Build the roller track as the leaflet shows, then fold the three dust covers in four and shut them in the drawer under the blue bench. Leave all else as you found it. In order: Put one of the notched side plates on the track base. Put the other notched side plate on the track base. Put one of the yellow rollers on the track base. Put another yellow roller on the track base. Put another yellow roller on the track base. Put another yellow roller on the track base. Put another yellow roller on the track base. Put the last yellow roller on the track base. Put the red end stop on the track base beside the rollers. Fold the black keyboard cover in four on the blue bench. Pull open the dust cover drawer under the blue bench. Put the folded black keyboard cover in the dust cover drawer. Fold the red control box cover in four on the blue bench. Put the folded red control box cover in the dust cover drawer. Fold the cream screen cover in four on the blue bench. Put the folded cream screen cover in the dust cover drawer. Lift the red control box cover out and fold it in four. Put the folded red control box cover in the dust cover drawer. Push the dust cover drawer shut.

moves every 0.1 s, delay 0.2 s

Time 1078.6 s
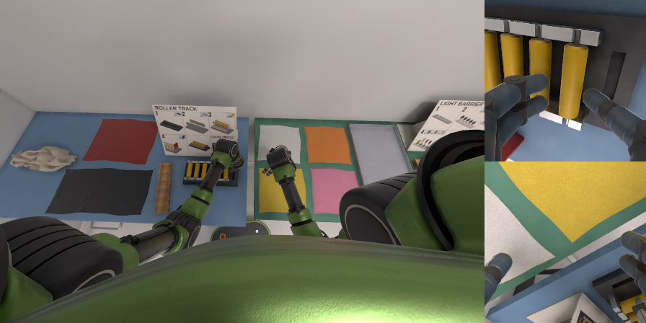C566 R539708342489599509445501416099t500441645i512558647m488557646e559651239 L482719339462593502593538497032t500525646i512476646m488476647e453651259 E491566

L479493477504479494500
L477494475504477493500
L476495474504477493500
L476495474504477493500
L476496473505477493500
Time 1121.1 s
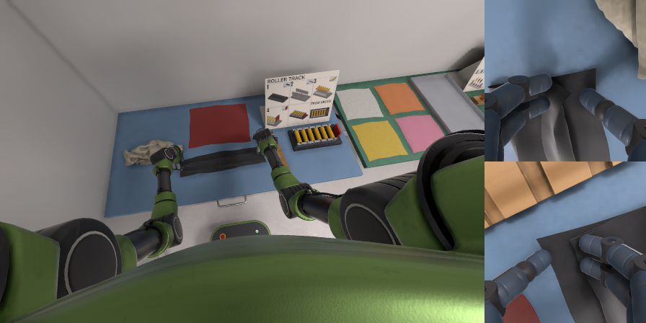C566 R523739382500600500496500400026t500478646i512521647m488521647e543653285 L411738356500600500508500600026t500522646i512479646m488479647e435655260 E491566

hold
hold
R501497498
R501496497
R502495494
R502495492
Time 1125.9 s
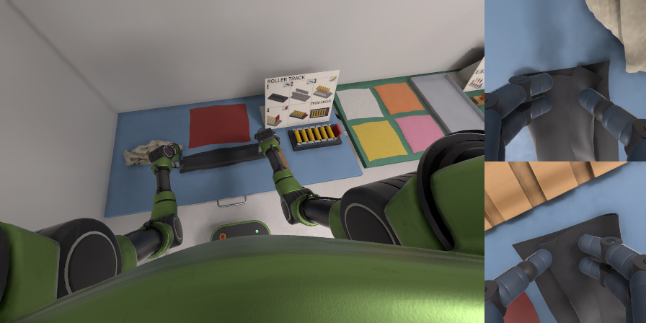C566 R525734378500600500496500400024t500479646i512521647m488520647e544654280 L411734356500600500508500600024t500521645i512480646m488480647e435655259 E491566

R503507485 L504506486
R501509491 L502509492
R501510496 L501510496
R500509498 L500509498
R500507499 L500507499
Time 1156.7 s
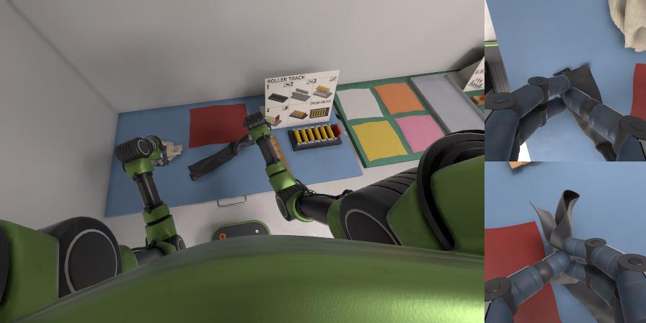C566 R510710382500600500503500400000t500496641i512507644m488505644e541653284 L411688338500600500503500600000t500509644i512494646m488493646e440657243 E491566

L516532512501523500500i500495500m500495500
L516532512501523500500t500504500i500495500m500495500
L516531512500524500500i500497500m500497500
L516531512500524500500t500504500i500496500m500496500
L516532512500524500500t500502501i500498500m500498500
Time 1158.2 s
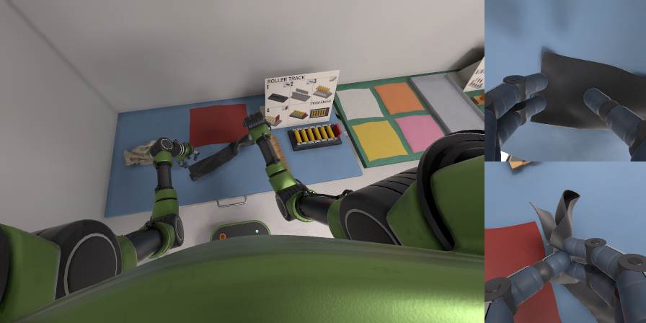C566 R510710382500600500503500400000t500496641i512507644m488505644e541653284 L428726353500600500581500559034t500526646i512475647m488475647e436655259 E491566

L501527499
L501523499
L500518499
L500512499
L500508499
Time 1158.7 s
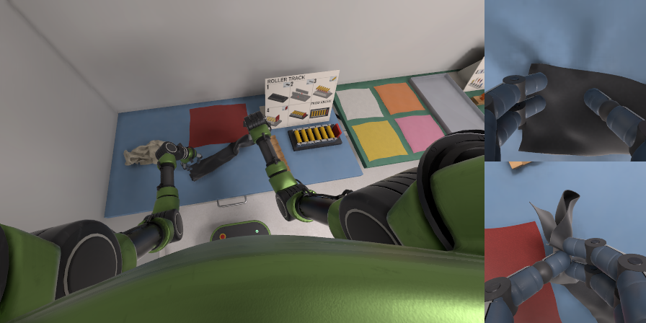C566 R510710382500600500503500400000t500496641i512506644m488505644e541653284 L429737354500600500582500557034t500526646i512475647m488475647e435655264 E491566

L500506499
L500504499
L500503499
hold
hold
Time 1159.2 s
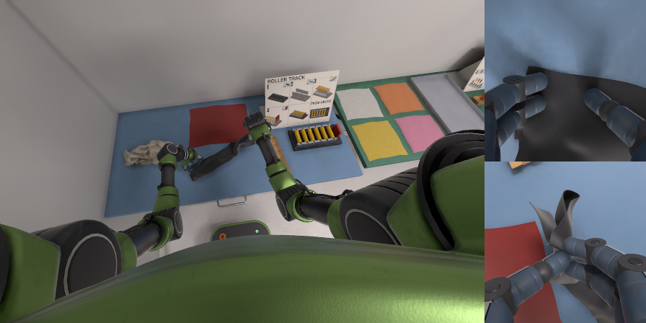C566 R510710382500600500503500400000t500496641i512506644m488505644e541653284 L429740354500600500582500557034t500526646i512475647m488475647e435654265 E491566

Li500499500
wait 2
Lt500497499i500502499m500502499
Lt500491497i500507498m500507498
Lt500485495i500512497m500512497
Lt500484495i500512497m500513497
Lt500491497m500508498
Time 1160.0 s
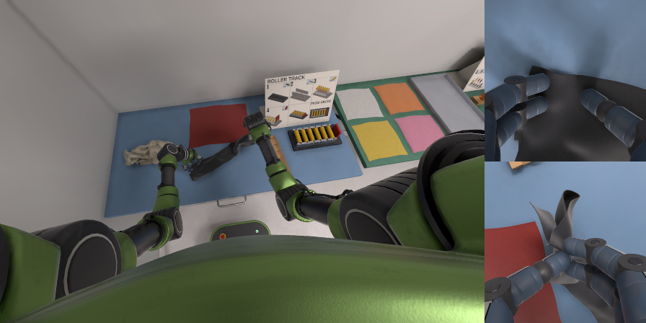C566 R510710382500600500503500400000t500496641i512506644m488505644e540653284 L429740354500600500582500557025t500521644i512479645m488479645e435654265 E491566

Lt500511504i500492503m500492503
L501499499t500512505i500492503m500492503
Li500492503m500492503
Lt500504502i500495502m500495502
Lt500501502i500499502m500499502
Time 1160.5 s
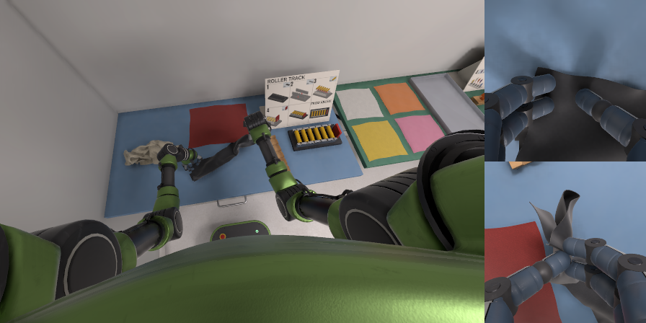C566 R510710382500600500503500400000t500496641i512506644m488505644e541653284 L429740354500600500582500557020t500519644i512482645m488482645e435654265 E491566

Lt500495499i500503500m500503500
Lt500487495i500510497m500509497
Lt500485494i500512496m500512496
Lt500493497i500506498m500506498
Lt500510504i500492503m500493503
Lt500512506i500491504m500491504
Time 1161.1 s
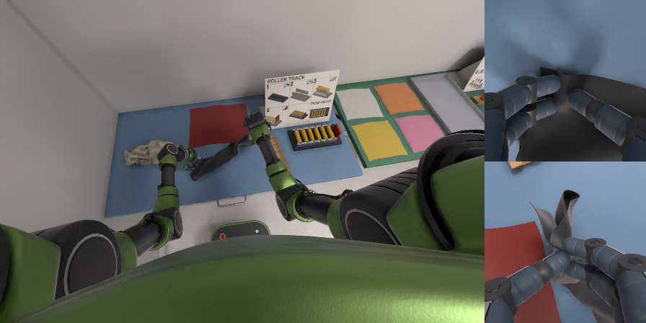C566 R510710382500600500503500400000t500496641i512506644m488505644e541653284 L429740354500600500582500557003t500509641i512489644m488489644e435654265 E491566

Li500492504
Li500495502m500495502
Li500496502m500496502
Lt500501500i500499500m500499500
L500503498t500490496i500508497m500508497
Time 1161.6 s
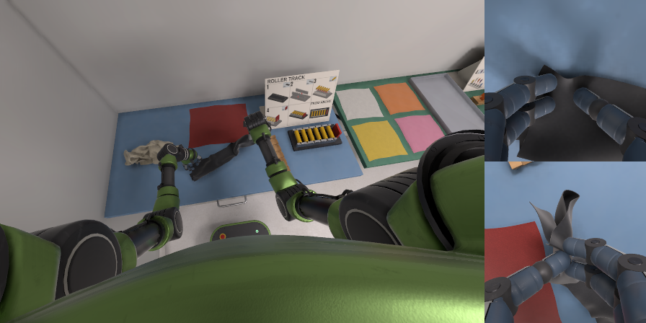C566 R510710382500600500503500400000t500496641i512506644m488505644e540653284 L429740354500600500582500557016t500516645i512484647m488484647e435654265 E491566

Lt500480491i500516494m500516494
Lt500473485i500522490m500521490
Lt500482489i500516493m500515493
Lt500486492i500513495m500513495
Lt500485492m500513495
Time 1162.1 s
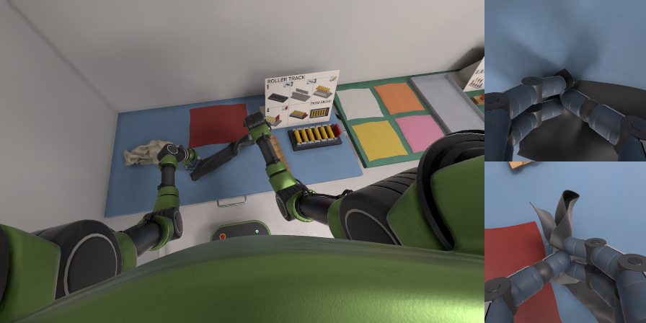C566 R510710382500600500503500400000t500496641i512506644m488505644e541653284 L429740354500600500582500557000t500504640i512493643m488493643e435654265 E491566

Lt500484491i500514494m500515494
Lt500482489i500515492m500516492
Lt500481489
Li500515492m500516492
hold
Li500516492
Lm500517492
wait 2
L501497499t500481488
L500492499
R501499499 L500487500
R501498499 L499482500
R502497499 L497476501500497501500
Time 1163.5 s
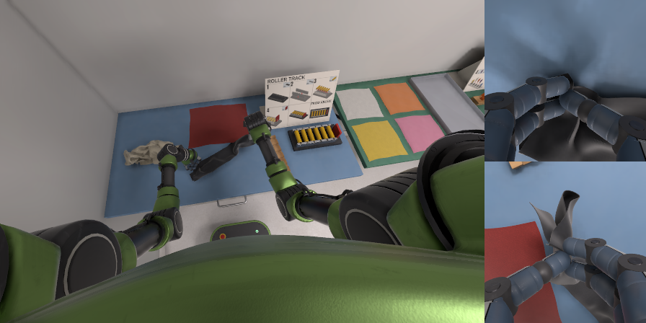C566 R510710382500600500503500400000t500496641i512506644m488505644e541653284 L429740353500600500582500557000t500504641i512495644m488494644e435654265 E491566

R503496498 L495471501500493501500
R504495498 L493466502500491500500
R505494498 L492462502500489500500
R505493498 L491460504500489500500
R505492499 L491459505500489500500
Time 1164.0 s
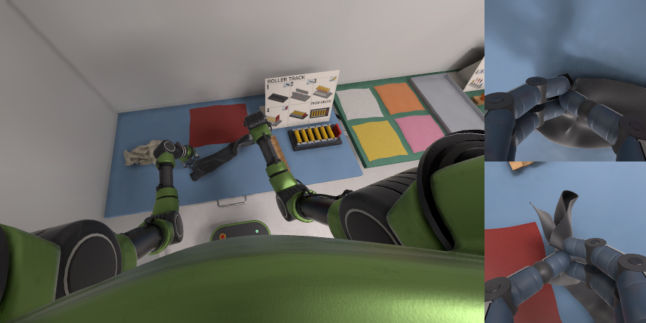C566 R510709382500600500503500400000t500496641i512506644m488505644e541653283 L428731354500600500579500561000t500504641i512495644m488494644e436655262 E491566

R504491499 L491459506500489500500
R504490499 L491458507500489500500
R503488498 L492457509500489500500
R503487498 L492457510500489500500
R502487498 L493457510500489500500
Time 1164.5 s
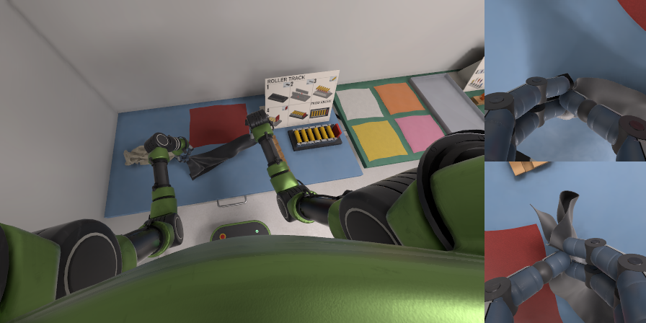C566 R512706382500600500503500400000t500496641i512506644m488505644e541654283 L424715356500600500569500572000t500504641i512495644m488494644e436655260 E491566

R502487498 L492457510500488500500
R502487498 L492457510500488500500
R502487498 L492457510500488500500
R503486499 L493457510500489500500
R503487499 L493456511500489500500
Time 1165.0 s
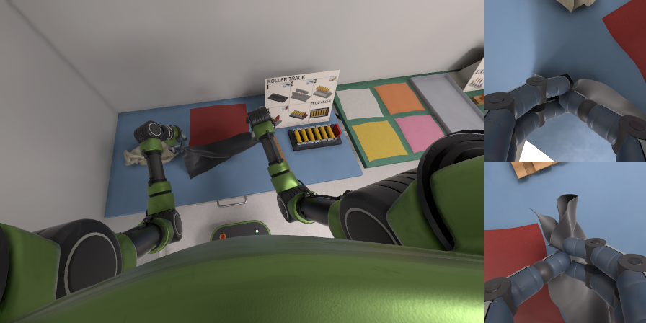C566 R513702381500600500503500400000t500496641i512506644m488505644e542654282 L421699360500600500557500582000t500504641i512495644m488494643e435655263 E491566

R503486499 L493457510500489500500
R502486498 L492456511500489500500
R502487498 L492457510500489501500t500481488
R502487498 L492459510500489501500
L495469506
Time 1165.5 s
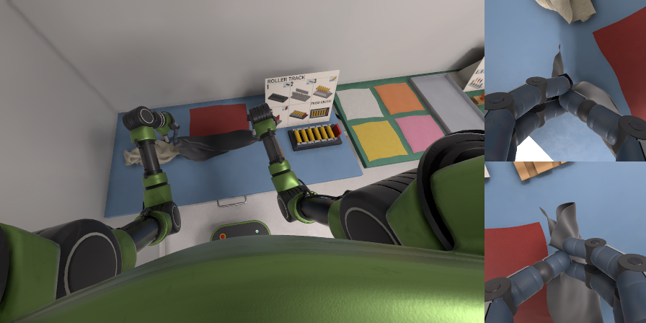C566 R514697381500600500503500400000t500496641i512506644m488505644e542654283 L418682365500600500544500590000t500504641i512495644m488495643e433653269 E491566

L497482503499495500500
R501497499
L500497500500499500500
hold
hold
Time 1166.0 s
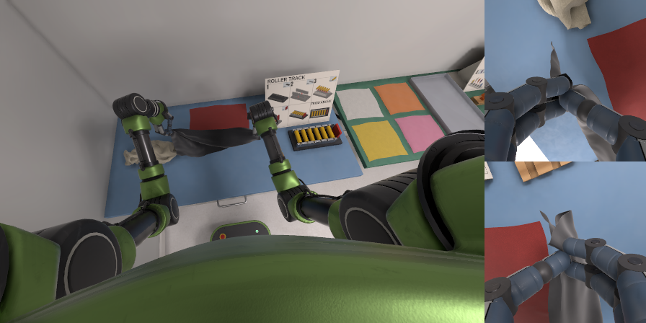C566 R514693381500600500503500400000t500496641i512506644m488505644e542654283 L416672367500600500535500594000t500503641i512495644m488495643e431651275 E491566

hold
hold
hold
hold
hold
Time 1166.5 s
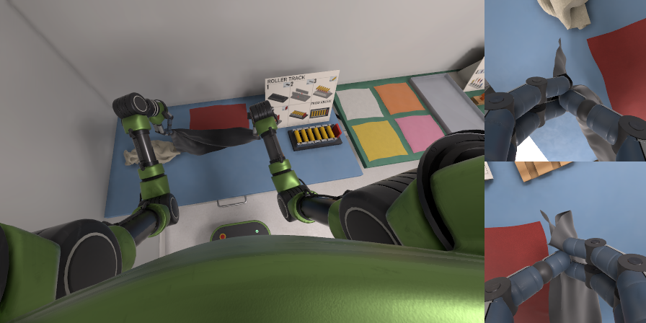C566 R514693381500600500503500400000t500496641i512506644m488505644e542654283 L416671368500600500535500594000t500503641i512495644m488495643e431651275 E491566

hold
hold
R500500504 L500501504500499500500
R500501510 L499502510500497500500
R500502515 L499503515500496500500
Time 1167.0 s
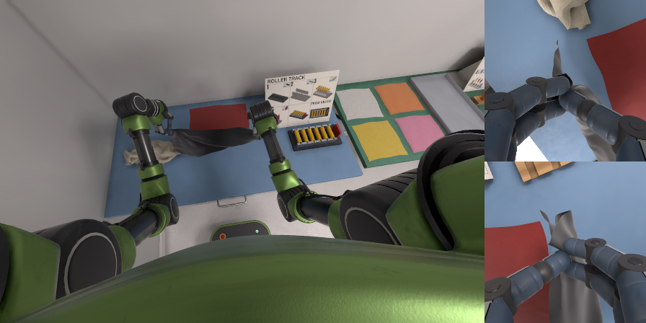C566 R514693381500600500503500400000t500496641i512506644m488505644e542654283 L416671368500600500535500594000t500503641i512495644m488495643e431651275 E491566

R500503516 L499504517500496500500
R500502515 L499505516500496500500
R500502512 L499506514500496500500
R501504508 L499507508
R501505503 L500508503
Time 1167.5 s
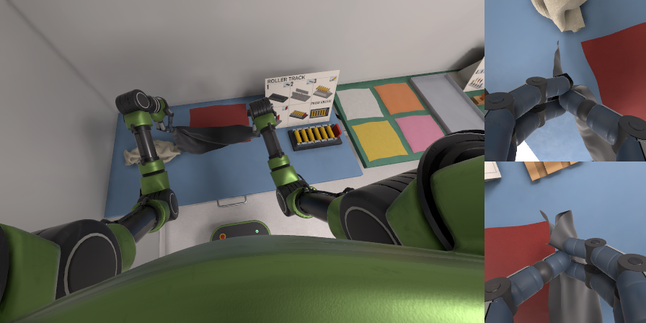C566 R514694386500600500503500400000t500496641i512506644m488505644e541652287 L415673373500600500531500595000t500503641i512495644m488495643e431649279 E491566

R502506498 L501509497501499500500
R502507493 L502510492
R503509487 L503512485501498500500
R504510482 L503513480500497500500
R505512477 L504515474500496500500
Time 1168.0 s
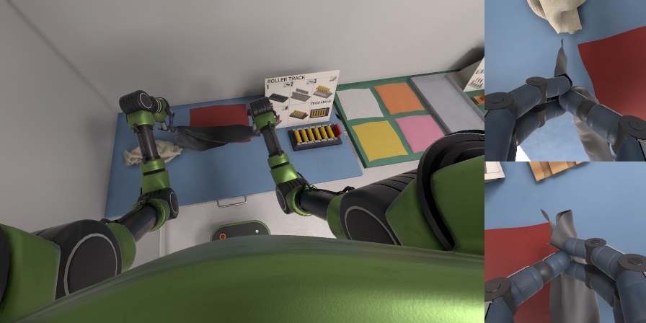C566 R514696387500600500503500400000t500496641i512506644m488505644e541652288 L415676374500600500528500596000t500503641i512495644m488495643e431649278 E491566

R506512474 L504516471500496500500
R506513473 L505517469500496500500
R506514472 L505518469500496500500
R506515471 L505521468500496500500
R507516471500501500500 L504523468500496500500
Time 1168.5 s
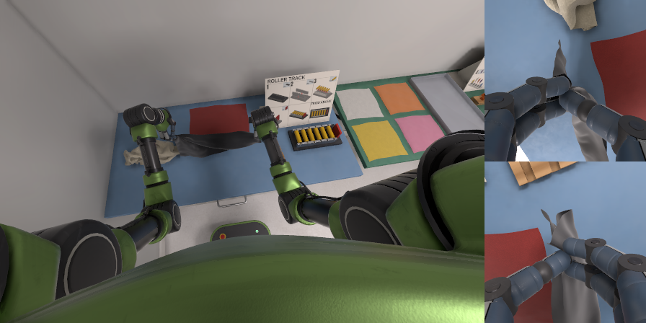C566 R516701380500600500503500400000t500496641i512506644m488505644e543654280 L416682366500600500524500597000t500503641i512495644m488495643e434653269 E491566

R507517471 L504526467500495500500
R507518470500502500500 L505527467500495500500
R506519470 L505528467500495500500
R506519470 L505529467500496501500
R506519470500501500500 L504529467500496501500
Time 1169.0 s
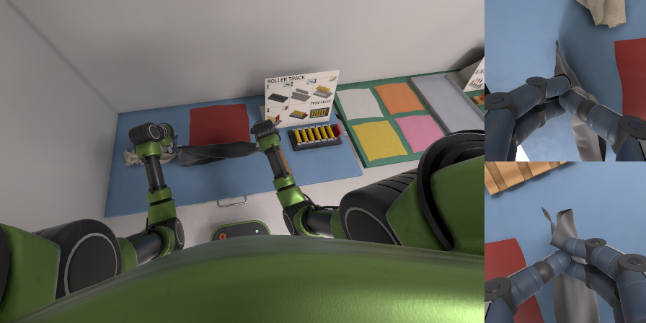C566 R518707369500600500502500400000t500496641i512506644m488505644e546656269 L418692354500600500518500598000t500503641i512495644m488495643e437656255 E491566

R506518470 L505529467500496500500
R506519470500502500500 L505529468500495500500
R506519471 L505529468500495500500
R506519472 L504529469500496500500
R506519473500501500500 L504529470500496500500
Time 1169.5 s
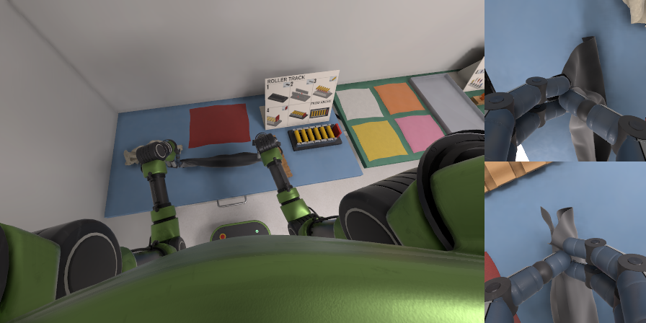C566 R521715358500600500500500400000t500496641i512506644m488505644e550657259 L420703341500600500513500599000t500503641i512495644m488495643e441657241 E491566

R506519474500501500500 L504530472500497500500
R505519475 L504530472500497500500
R505519475501502500500 L504530473500497500500
R505520475 L504529473500496500500
R505520475 L504530473
